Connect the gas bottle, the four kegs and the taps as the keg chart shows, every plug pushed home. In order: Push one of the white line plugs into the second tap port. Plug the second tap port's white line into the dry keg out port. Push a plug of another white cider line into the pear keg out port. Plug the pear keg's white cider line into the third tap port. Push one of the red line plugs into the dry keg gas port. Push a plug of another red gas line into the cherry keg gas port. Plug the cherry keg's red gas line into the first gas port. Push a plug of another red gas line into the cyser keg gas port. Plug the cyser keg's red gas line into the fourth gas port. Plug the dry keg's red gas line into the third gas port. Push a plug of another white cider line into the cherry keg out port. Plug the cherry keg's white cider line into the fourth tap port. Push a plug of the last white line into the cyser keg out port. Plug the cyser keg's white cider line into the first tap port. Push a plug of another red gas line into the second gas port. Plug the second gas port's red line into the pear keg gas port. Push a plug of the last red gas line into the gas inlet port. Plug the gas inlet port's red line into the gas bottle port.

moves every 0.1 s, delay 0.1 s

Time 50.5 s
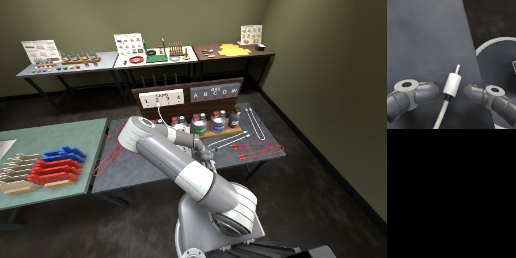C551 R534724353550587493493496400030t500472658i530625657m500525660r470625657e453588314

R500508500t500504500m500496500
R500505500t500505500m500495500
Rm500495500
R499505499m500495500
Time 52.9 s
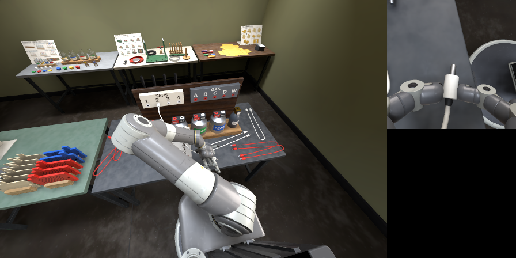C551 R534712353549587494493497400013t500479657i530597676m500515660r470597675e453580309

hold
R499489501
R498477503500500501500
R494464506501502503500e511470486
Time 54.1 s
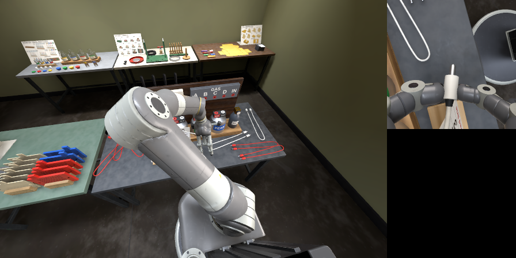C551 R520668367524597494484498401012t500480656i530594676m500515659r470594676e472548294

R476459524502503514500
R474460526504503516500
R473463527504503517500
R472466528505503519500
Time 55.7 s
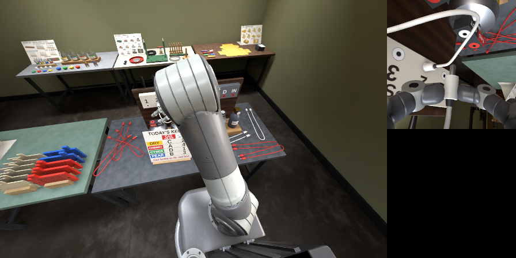C551 R450641407433563539456509411011t500480656i530594676m500515660r470594676e493538301

R468527506
R475527505
R482525504
R490520503
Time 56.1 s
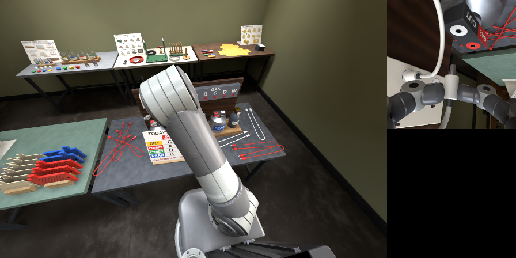C551 R438652409432561540455509411011t500480656i530594676m500515660r470594676e485545307

R495515502
R498508501t500512495m500479488
Rt500508497i500498501m500484491r500498501
Rt500505499i500497501m500488495r500497501
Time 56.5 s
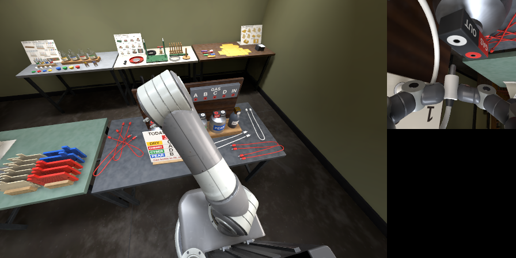C551 R437656410432561541455509411012t500481656i530594676m500515660r470594676e483547309

Ri500498501r500498501
Rt500506498i500501500m500488494r500501500
hold
Rm500487493
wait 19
R501507500499500499500
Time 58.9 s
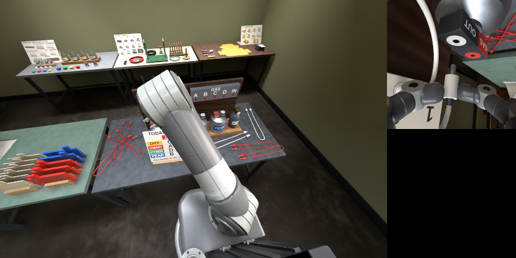C551 R437656410432561541455509411012t500480657i530594677m500515661r470594677e483547309

R501513500498501498500
R501516500498501498500
R500515500499501498500
R501511501
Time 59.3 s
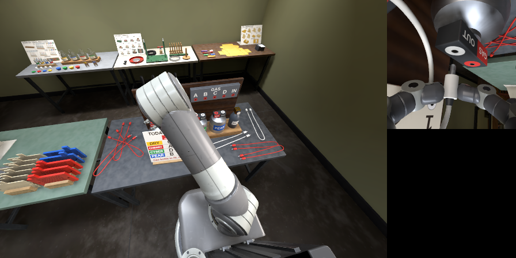C551 R437661410434564540454508412013t500480657i530594677m500515661r470594677e481550311

R500508500
R500506500
R500506500
R500506500
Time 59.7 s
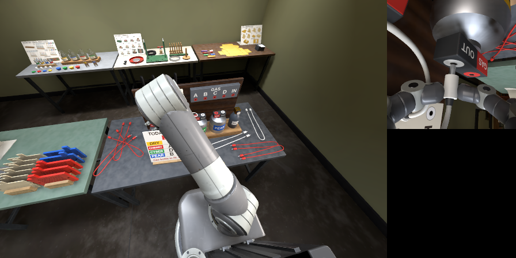C551 R437665410435564540454509412013t500480657i530594677m500515661r470594677e480551311

R500506500
R500506500t500508497i500500499m500485492
R500507500t500509496m500483491
Rt500511495m500481489
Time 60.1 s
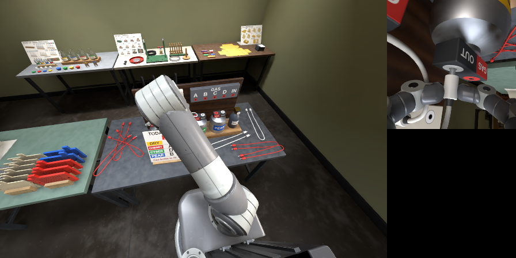C551 R437666410435564541454509412012t500480657i530594677m500515660r470594677e479552313

Rt500512494m500479487
Rt500513494m500477486
Rt500514493m500476485
hold
R500504501
R500507501
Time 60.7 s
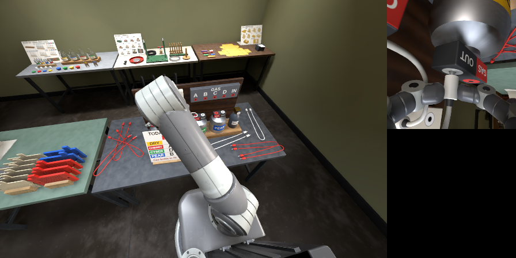C551 R437667410435564540454509412011t500480656i530594676m500515660r470594677e479553313

R500509500
R500511500e494507503
R501512500
R501513500
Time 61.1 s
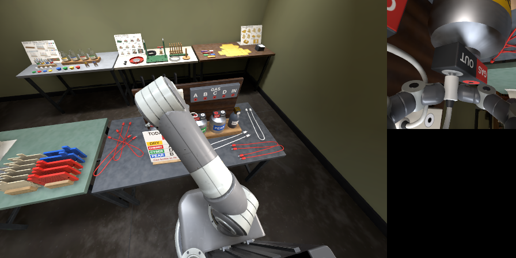C551 R437668410435564541454509412011t500481656i530594676m500515660r470594677e478554314

R501513500
hold
R501508500
R501504500
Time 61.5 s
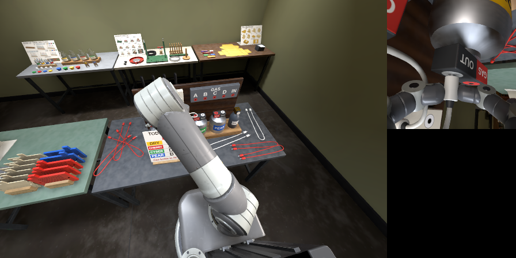C551 R437668411435564541454509412011t500481655i530594676m500515660r470594677e477554314

R501503500
hold
hold
R501503500t500512495i500503499m500478487r500503498
R501501500t500506498i500513494m500488493r500515492
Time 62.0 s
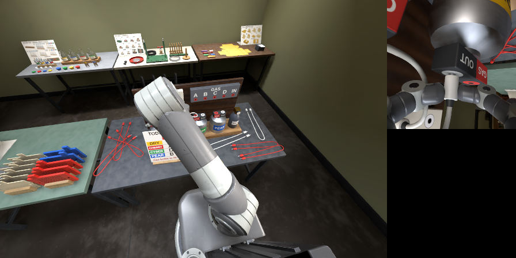C551 R437668410435564540454509412011t500481656i530594676m500515660r470594677e478553313

R501496500t500499501i500522488m500500499r500517491
R501491500t500497502i500521487m500505500r500521487
R501488500i500516489r500516489
R501489500t500498501i500512491m500504499r500513490
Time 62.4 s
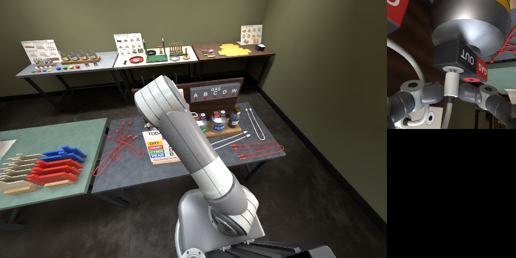C551 R437666410435564540454508412016t500479657i530615665m500518660r470614666e479552312

R500494500m500502500r500508493
hold
Rm500499500
Rt500504500m500496500
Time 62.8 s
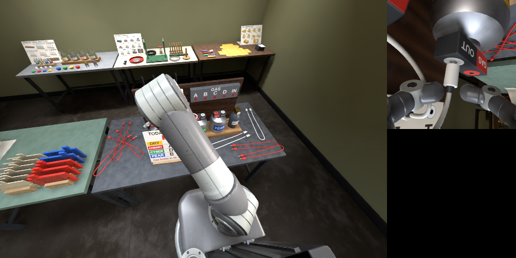C551 R437664410435564540454508412020t500478658i530623658m500521660r470622659e480550311

Rt500505500m500495500
R500500500m500495500
Rt500503500m500495500
Rt500498500m500495500
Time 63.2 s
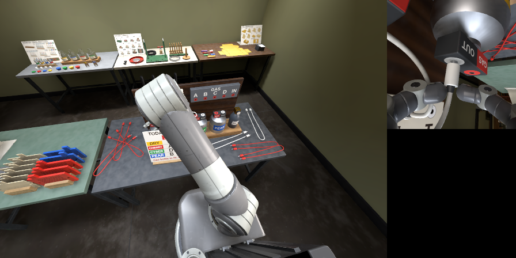C551 R437663410435564540454508412010t500482658i530623658m500515660r470621660e480550311

Rt500499500m500499500
Rt500505497i500499500m500491495r500502498
Rt500511494i500496503m500484490r500498501
Rt500515492i500493506m500478486r500494504
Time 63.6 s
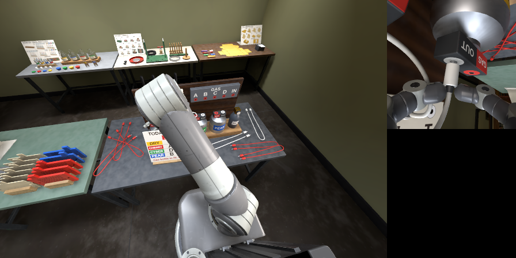C551 R437663410435564540454508412009t500482658i530619662m500514660r470619662e480550311

R500502500i500493505r500493505
R500505500t500515492i500494504m500478486r500495504
R502508500t500514493i500495504m500479487r500498501
R502511500i500492505
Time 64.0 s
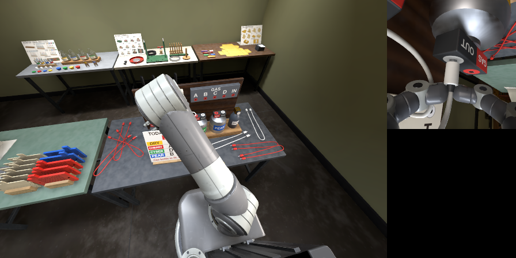C551 R437663410434564540454508412003t500485657i530611668m500511659r470608670e480551311

R502513500i500492505r500499500
R502515500i500495503r500495503
R502517500i500496502r500493504
R503517499t500513493i500496502r500493504
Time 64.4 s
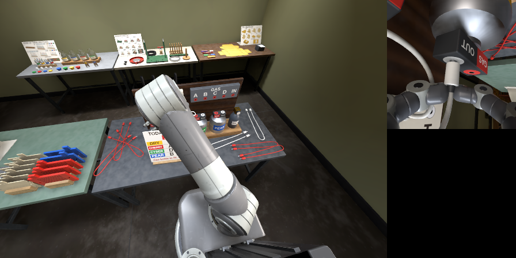C551 R436664411434563541454509412002t500486656i530604672m500511659r470606671e479551312

R503516499
Ri500496502r500496502
R504508499
R504503498
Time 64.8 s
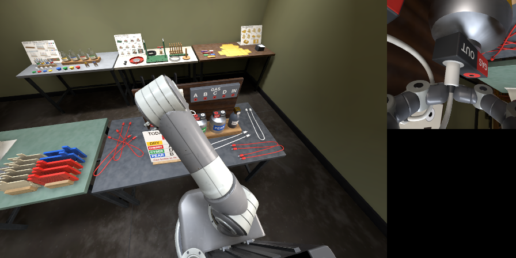C551 R436665411434564540454509412002t500486656i530600674m500511659r470600674e479552313

Ri500497501r500498501
R504503499
hold
Rt500514492i500498501m500478486r500498500
R503503499t500513492r500499500
R502501499t500507495i500506497m500486491r500507496
R500499500t500496499i500517491m500502498r500517490
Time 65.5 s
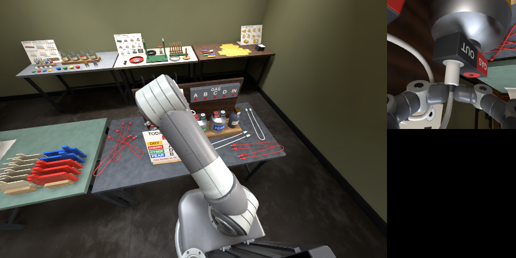C551 R437665410434564540454508412002t500486657i530595676m500511659r470596676e480551312

R500498500t500488502i500522486m500513501r500521486
Rt500487502i500517489m500515501r500516489
R500498500t500487502i500513490m500513502r500512491
R500497500t500494501i500510492m500503501
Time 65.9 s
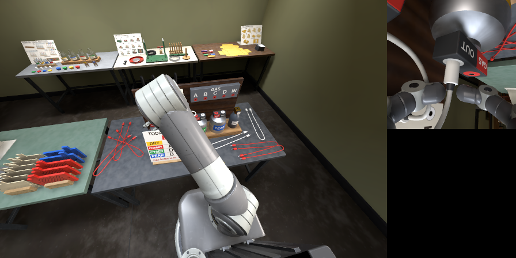C551 R436664410435564540454508412018t500478658i530615665m500520659r470616664e480551311

R501496500t500487501m500507500r500505496
R503494499t500488501i500503497r500504497
R504488500t500488500m500505500e503495494
R504482501e505492492
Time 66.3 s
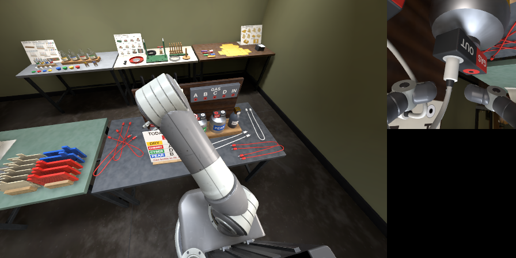C551 R437663410435564540454508412037t500467658i530624657m500528660r470623658e481550310

R504479502e507491493
R504478504t500498500
R503480506t500501500
R502480507t500502500
